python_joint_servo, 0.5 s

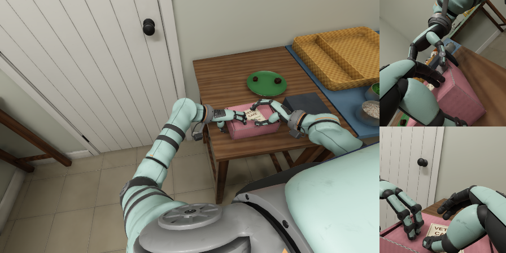R joints -11 14 -23 123 20 -33 45, 396 -76 93, 42 65 -64, 89 -14 43, 40, tips 13 13 104, 18 66 105, 4 65 105. L joints 35 26 -39 85 118 -73 -51, 405 -2 54, -7 -44 -90, 14 88 -45, 67, tips 12 0 104, 17 -79 106, 4 -79 105. Torso joints 289. Base. Camera 50 226 614, 59 -11 -80, -30 -95 -9
right.servo_j([-0.184, 0.237, -0.399, 2.151, 0.346, -0.579, 0.786])
right.gripper.move(0.040)
right.move_thumb(0.013, 0.013, 0.104)
right.move_index(0.018, 0.066, 0.105)
right.move_middle(0.004, 0.065, 0.105)
left.servo_j([0.608, 0.460, -0.686, 1.487, 2.055, -1.276, -0.898])
left.gripper.move(0.067)
left.move_thumb(0.012, 0.000, 0.104)
left.move_index(0.017, -0.079, 0.106)
left.move_middle(0.004, -0.079, 0.105)
torso.move(0.289)
base.move(0.000, 0.000, 0.000)

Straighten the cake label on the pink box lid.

right.servo_j([-0.290, 0.042, -0.420, 2.162, -0.086, -0.580, 0.954])
right.gripper.move(0.039)
right.move_index(0.018, 0.066, 0.106)
left.servo_j([0.616, 0.457, -0.699, 1.478, 2.036, -1.275, -0.885])
left.gripper.move(0.052)
left.move_middle(0.003, -0.070, 0.106)
